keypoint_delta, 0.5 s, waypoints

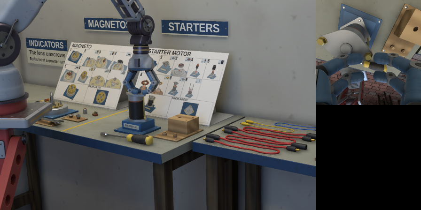R -75 423 1894, -3 99 -10, 95 0 -30, 16, tips 18 -16 130, 18 16 131, -18 16 130, -18 -15 130. Base. Camera 573, -1 24 97, 100 4 0

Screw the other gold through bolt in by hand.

R506500501536500470517501544t500500500i500501501m500500500r500500500 B500500500
